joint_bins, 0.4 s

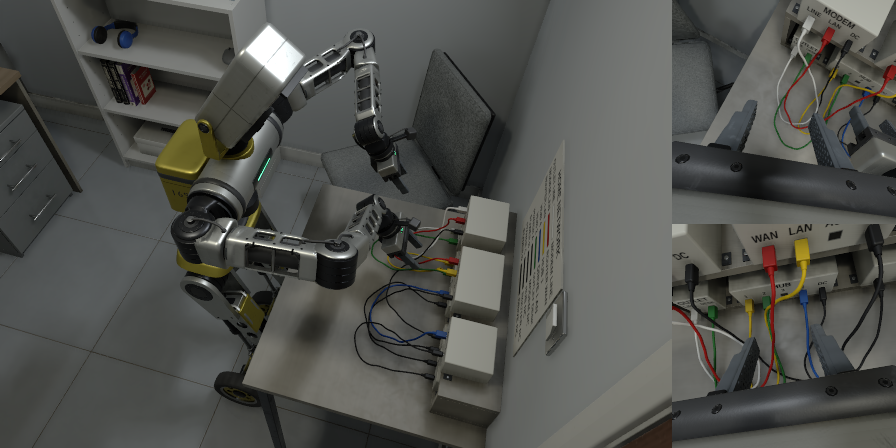R joints 93 2 -116 93 -131 68 -76, 501 59 144, 64 5 -77, 8 -100 0, 60. L joints 108 56 -109 133 -116 83 -85, 421 220 248, 49 14 -86, 27 -96 0, 60. Torso joints 426. Base. Camera 493 -754 1285, -16 59 -79, 96 28 1

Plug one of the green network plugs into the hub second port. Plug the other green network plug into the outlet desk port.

153 177 133 190 144 144 135 138 134 122 137 128 147 130 117 138 128 128 128 128
